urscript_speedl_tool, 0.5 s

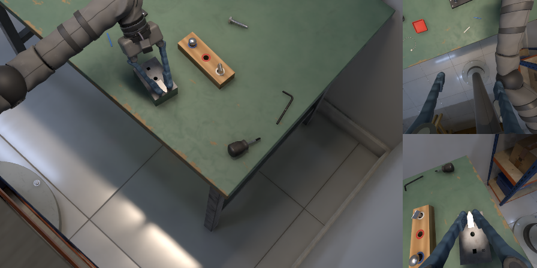R -63 1245 625, 37 78 -50, -82 2 -57, 14. L -458 1001 714, 0 100 0, 33 0 -94, 124. Camera 1304, 3 93 37, 100 -3 0

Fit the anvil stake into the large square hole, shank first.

speedl(in_tool([-0.002, 0.000, -0.001, 0.00, 0.00, 0.00]), a=5) # right
rq_move(186) # right
speedl(in_tool([0.000, 0.000, 0.000, 0.00, 0.00, 0.00]), a=5) # left
rq_move(0) # left
